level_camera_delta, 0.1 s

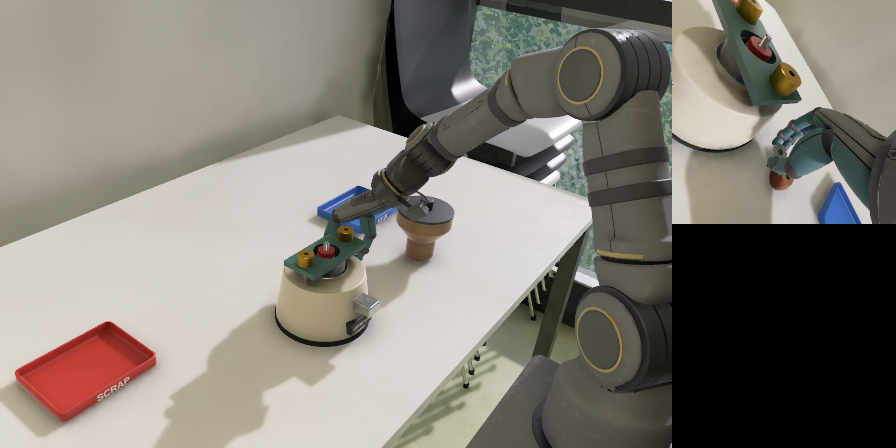R 55 539 842, 0 100 0, -99 0 14, 15, tips 12 24 104, 20 50 106, 6 54 105. Base. Camera 1334, 3 50 87, 100 -6 0

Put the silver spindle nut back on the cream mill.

R499442499500456500486t502514496i499492498m499494498 B500500500
